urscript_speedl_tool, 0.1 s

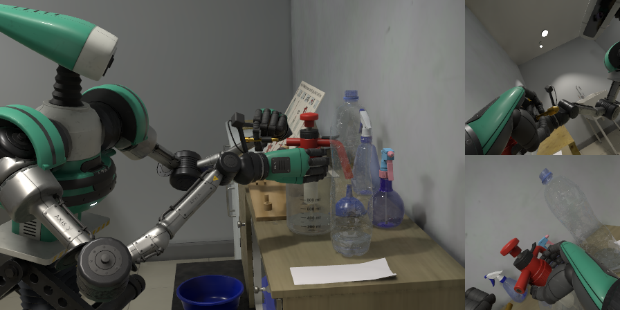R 161 293 1329, 50 14 85, 86 -8 -50, 51, tips 15 12 124, 21 79 125, 4 78 126, -12 78 122, -28 85 109. L 45 264 1361, -26 47 -85, 2 88 48, 0, tips 18 -35 106, 20 -54 108, 7 -44 64, -10 -42 58, -22 -41 52. Base. Camera 1331, -1 21 98, 100 5 0

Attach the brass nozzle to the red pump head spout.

speedl(in_tool([0.000, 0.000, 0.000, 0.00, 0.00, 0.00]), a=5) # right
rq_move(158) # right
set_thumb([0.000, 0.000, 0.000]) # right
set_index([0.000, 0.000, 0.000]) # right
set_middle([0.000, 0.000, 0.000]) # right
set_ring([0.000, 0.000, 0.000]) # right
set_little([0.000, 0.000, 0.000]) # right
speedl(in_tool([-0.029, 0.006, 0.014, 0.01, -0.08, -0.05]), a=5) # left
rq_move(255) # left
set_thumb([0.000, 0.000, 0.000]) # left
set_index([0.000, 0.000, 0.000]) # left
set_middle([0.000, 0.000, 0.000]) # left
set_ring([0.000, 0.000, 0.000]) # left
set_little([0.000, 0.000, 0.000]) # left
set_base([0.000, 0.000, 0.00])
